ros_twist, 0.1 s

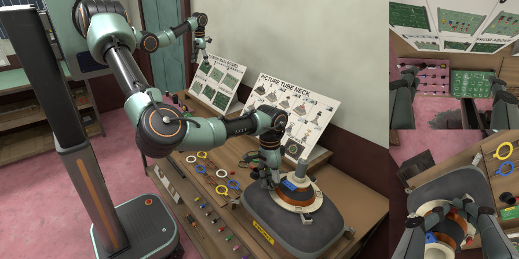R 398 -566 195, 4 -14 -99, 35 93 -12, 8, tips 0 -16 146, 12 5 146, -12 13 147. L 656 237 339, 0 0 -100, 0 -100 0, 126, tips 0 75 145, 12 -74 147, -12 -74 147. Base. Camera -57 -885 760, 41 72 -56, 85 -53 -4

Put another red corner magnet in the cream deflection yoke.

right_twist: {linear: {x: 0.001, y: -0.014, z: -0.008}, angular: {x: 0.78, y: 0.10, z: 0.00}}
right_gripper: {position: 0.000}
right_thumb: {thumb_x: 0.000, thumb_y: 0.000, thumb_z: 0.000}
right_index: {index_x: 0.000, index_y: 0.000, index_z: 0.000}
right_middle: {middle_x: 0.000, middle_y: 0.000, middle_z: 0.000}
left_twist: {linear: {x: 0.000, y: 0.000, z: 0.000}, angular: {x: 0.00, y: 0.00, z: 0.00}}
left_gripper: {position: 0.126}
left_thumb: {thumb_x: 0.000, thumb_y: 0.000, thumb_z: 0.000}
left_index: {index_x: 0.000, index_y: 0.000, index_z: 0.000}
left_middle: {middle_x: 0.000, middle_y: 0.000, middle_z: 0.000}
cmd_vel: {linear: {x: 0.000, y: 0.000}, angular: {z: 0.00}}
